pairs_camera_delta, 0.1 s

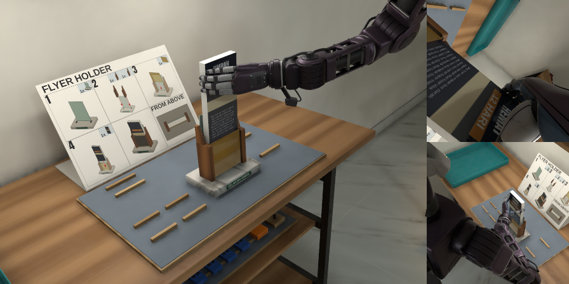R 17 -145 968, -70 -26 66, -70 41 -58, 81, tips 13 -11 102, 18 97 99, 4 96 102, -10 96 99, -23 88 86. Base. Camera 634, -8 -87 -49

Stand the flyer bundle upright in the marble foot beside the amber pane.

position x=+0 y=+2 z=+1 grip=-1 thumb thumb_x=-6 thumb_y=+20 thumb_z=+2 index index_x=-1 index_y=-10 index_z=+3 middle middle_x=+0 middle_y=-12 middle_z=+2 ring ring_x=+1 ring_y=-9 ring_z=+3 little little_x=-1 little_y=+2 little_z=-1 | base forward=+0 left=+0 turn_left=+0.0
